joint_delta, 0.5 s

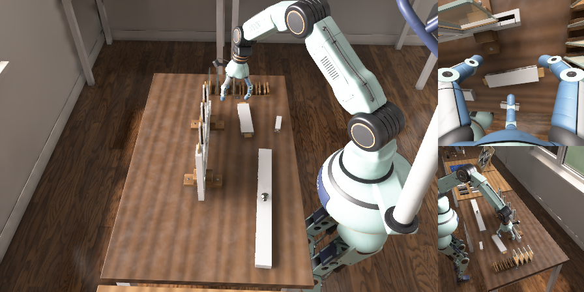R joints 51 45 83 22 51 65, 399 -424 126, 16 13 -98, -63 -75 -20, 103, tips 0 -60 146, 52 30 147, -51 30 146. Torso joints 303. Base. Camera 414 805 1097, 2 -69 -72, -100 -3 0

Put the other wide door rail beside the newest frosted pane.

R494489603393399911501t500500500i500500500m500500500
